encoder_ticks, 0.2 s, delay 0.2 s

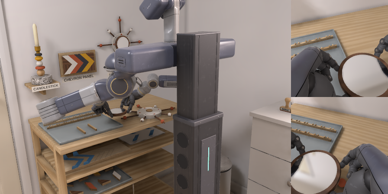R joints 51 64 -94 106 44 -49 72, 506 -51 69, 0 53 -85, 100 1 1, 33, tips 12 14 124, 14 80 125, 6 44 70, -10 41 62, -21 40 56. L joints 50 70 -98 107 43 -47 81, 505 55 68, 1 -52 -85, -100 -2 0, 32, tips 12 -14 124, 14 -80 125, 6 -44 70, -10 -41 62, -22 -40 56. Torso joints 540. Base. Camera -823 746 580, 78 -56 -27, -59 -81 -3
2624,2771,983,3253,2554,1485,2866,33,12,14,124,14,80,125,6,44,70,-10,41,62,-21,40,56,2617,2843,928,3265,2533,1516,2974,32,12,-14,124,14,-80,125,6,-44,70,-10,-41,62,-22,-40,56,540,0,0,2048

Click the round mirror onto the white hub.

2811,2831,938,3255,2761,1577,2649,17,17,18,124,15,77,125,6,44,70,-10,41,62,-21,40,55,2398,2793,988,3213,2416,1407,3111,29,17,-17,124,15,-77,125,6,-44,70,-10,-41,62,-21,-40,57,540,0,0,2048
